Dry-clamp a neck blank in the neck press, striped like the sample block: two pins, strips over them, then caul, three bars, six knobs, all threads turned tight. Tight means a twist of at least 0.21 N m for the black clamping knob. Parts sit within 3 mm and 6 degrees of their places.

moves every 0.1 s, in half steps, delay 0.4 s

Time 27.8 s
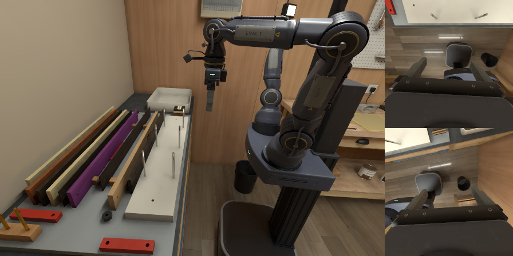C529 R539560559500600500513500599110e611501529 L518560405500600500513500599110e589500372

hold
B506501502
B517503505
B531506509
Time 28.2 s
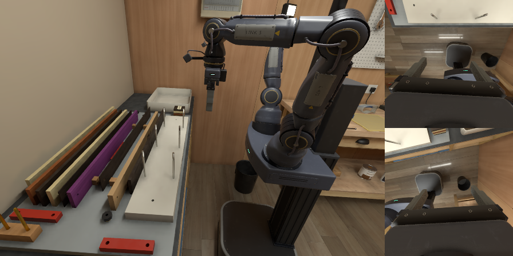C529 R539560559500600500513500599110e611501529 L518561405500600500513500599110e589500372

B544508512
B553510515
B557510517
B558511517
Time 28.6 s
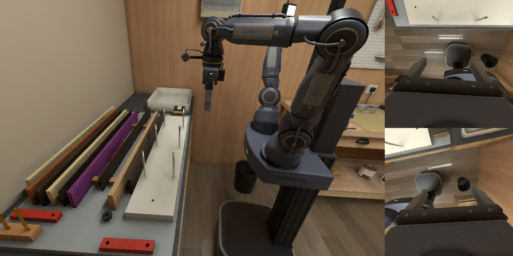C529 R531559557500600500511500599110e603501528 L513560403500600500511500599110e583500371

B554510516
B549509514
B539507511
B526505508
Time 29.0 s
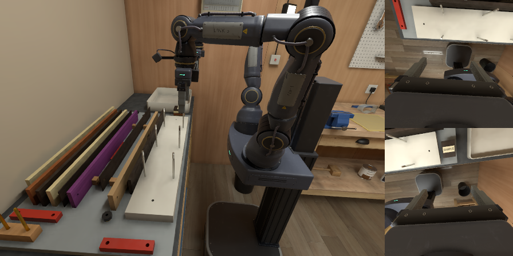C529 R504560552500600500507500600110e581501526 L492561397500600500507500600110e568500369

B512502504
hold
hold
hold
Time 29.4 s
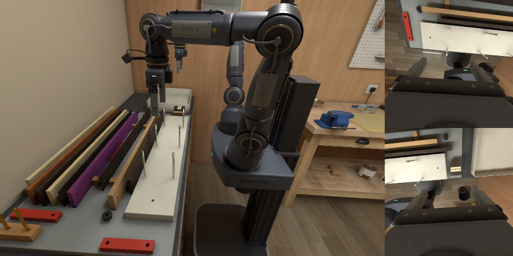C529 R478560545501600500503500600110e554501522 L473561390500600500503500600110e548500365

hold
hold
hold
hold
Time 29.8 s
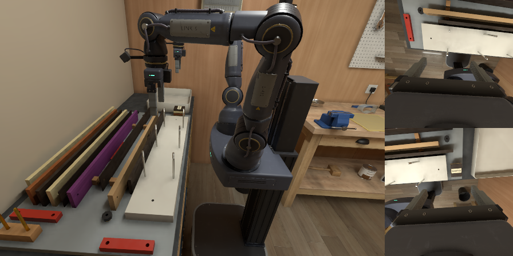C529 R479559546500600500503500600110e554501522 L474560391500600500503500600110e548500365

hold
hold
hold
hold
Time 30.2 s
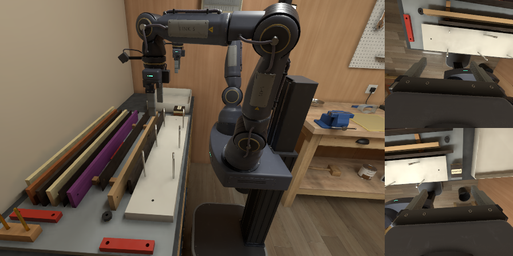C529 R478560545500600500503500600110e553501522 L473560390500600500503500600110e547500365

hold
hold
hold
L504498499
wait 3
L482504484500500500460
L458510468500498503460
L434524452500496506460
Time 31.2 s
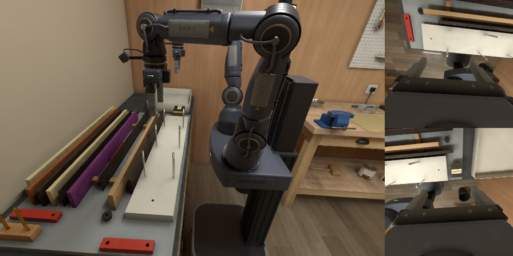C529 R478560545500600500503500600110e553501522 L473560390500600500503500600110e547500365

L420536443498494510460
L413542439496494513460
L413544439495492515460
L415544440497492517465
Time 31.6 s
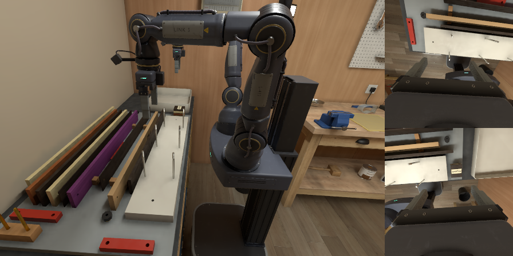C529 R478560546500600500503500600110e553501523 L467562386499600500502500600099e544501365

L415546438497492517500
L413546439498490518500
L413548439497490520500
L415546440497490520500
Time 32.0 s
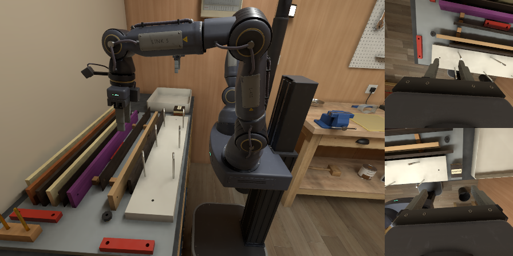C529 R478560545500600500503500600110e553501522 L448572373490600498496502600041e532503367

L412548440498490518500
L413548442498492518500
L416548442498492518500
L416550442498492518500
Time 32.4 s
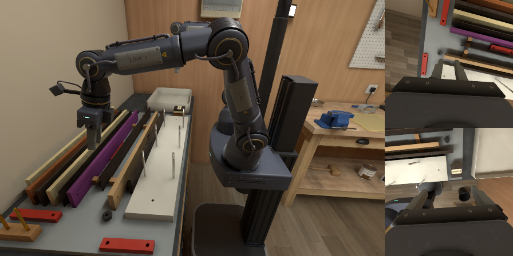C529 R478560545500600500503500600110e553501522 L428582360478597495489503599028e520508366

L416552442500492517500
L418552443500494514500
L422552448500496511500
L437546461
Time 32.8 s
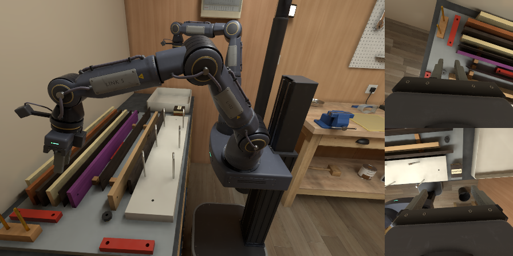C529 R478560545500600500503500600110e553501522 L409593347467594492482502598028e506518364

L457538472
L479520487500498503500
hold
hold
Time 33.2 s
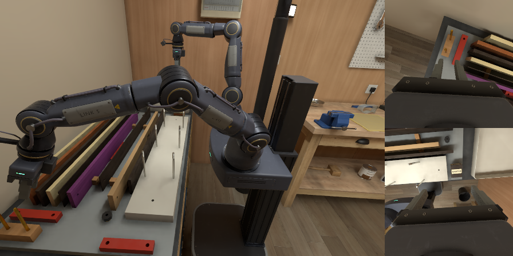C529 R478560545500600500503500600110e553501522 L392605335460591491478500598028e492534360

hold
hold
hold
hold
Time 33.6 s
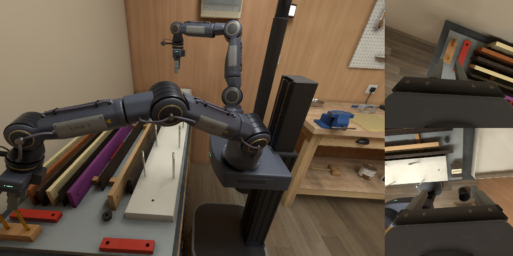C529 R478560545500600500503500600110e553501522 L387609333459591490477500597028e486544359

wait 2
L497512497
L492526494
L490542493500502500500
L489550494
L490546496
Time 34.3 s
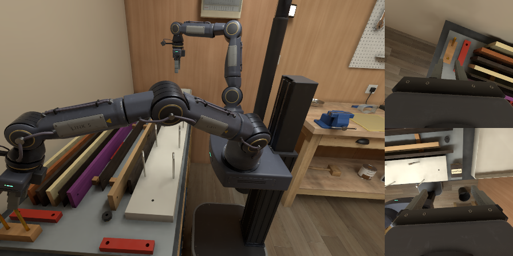C529 R478560545500600500503500600110e553501522 L387610333459591490477500597028e486545359

L494532497
L500516500
L501504501
hold
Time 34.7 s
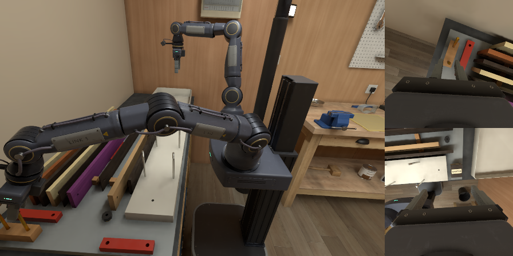C529 R478560545500600500503500600110e553501522 L384619331459591491478500598028e483551359

L501498501500500500472
hold
hold
hold
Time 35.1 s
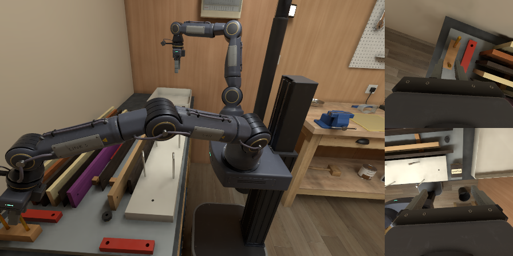C529 R478560545500600500503500600110e553501522 L384622331459591491478500598028e482555359

hold
hold
hold
hold
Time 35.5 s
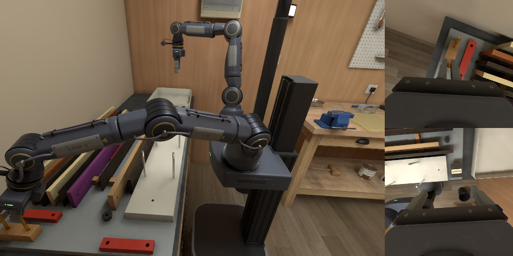C529 R478560545500600500503500600110e553501522 L383622331459591491478500598008e482555359

L503470500
L507444502
L532438510500502500500
L560452519500506500500
L583458528501510499500
L598468536500514497500
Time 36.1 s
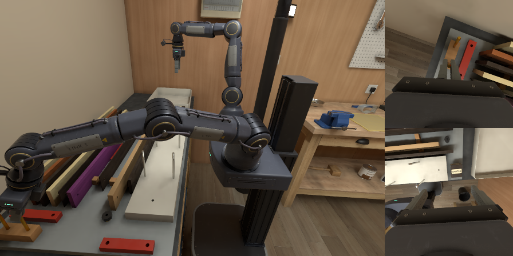C529 R478560545500600500503500600110e553501522 L383621331459591491478500598007e482554359

L607478539500520497500
L611482540500522497500
L611484540503524497500
L614486540503526497500
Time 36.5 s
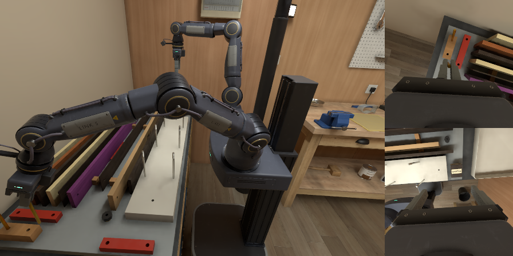C529 R478559545500600500503500600110e553501522 L394609335458590492482500598007e493535358

L614488540501526499500
L611490540500524500500
L615494542500524500500
L614498540501524499500
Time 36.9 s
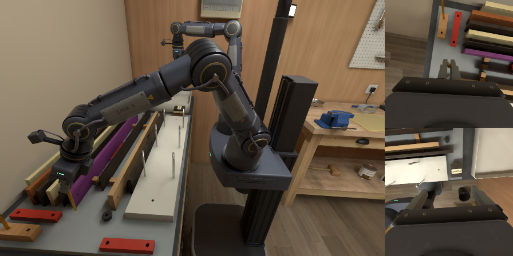C529 R478560545500600500503500600110e553501522 L418605343458591499498500600007e512517356

L612504539501522499500
L610512539501518501500
L593522533501512501500
L565532521
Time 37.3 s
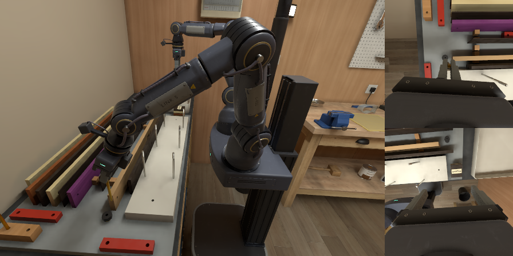C529 R478560545500600500503500600110e553501522 L442603352459591506516500599007e532507356

L538530511
L518516505
hold
hold
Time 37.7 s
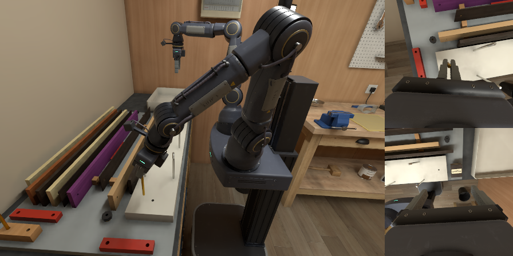C529 R478559545500600500503500600110e553501523 L465606360459590512529500596007e549502359

hold
hold
hold
hold
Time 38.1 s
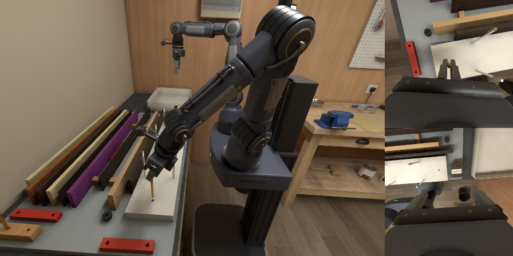C529 R478560545500600500503500600110e553501523 L470610362460591513529500596007e549502360

L499508499499500499500
L497516497497500497500
L499520499
L501518499
L503510500
L503502500
hold
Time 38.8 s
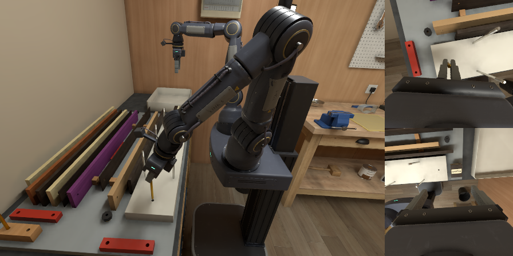C529 R478560545500600500503500600110e553501523 L469612361461591512529500596007e547503359

hold
L503514500
L503528500500500500515
L501522499
